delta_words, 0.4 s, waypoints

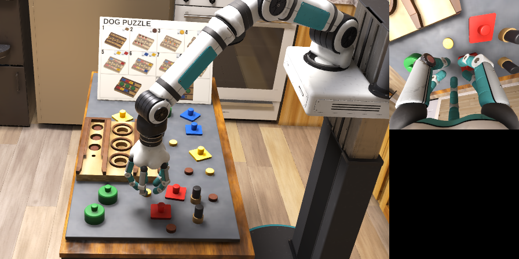R -41 945 1165, 0 100 1, 38 1 -93, 36, tips 0 -26 147, 25 -8 146, 16 21 146, -16 21 147, -26 -8 147. Base. Camera 1033, 5 54 84, 100 -9 0

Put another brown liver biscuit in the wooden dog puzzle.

R right 59 down 21 near 76 ccw 3 open 1t500500500i500500500m500500500r500500500l500500499 B500500500
